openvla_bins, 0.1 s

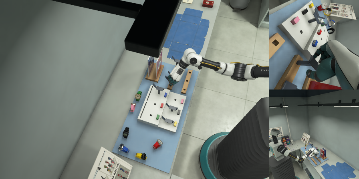R 251 -59 1511, -36 31 88, -35 82 -44, 23, tips 15 21 125, 15 73 126, 6 43 74, -10 40 66, -22 39 59. Base. Camera 1397, -7 -49 -87

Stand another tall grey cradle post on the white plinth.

128 129 129 128 128 128 59 128 128 128 128 128 128 128 128 128 128 128 128 128 128 128 128 128 128
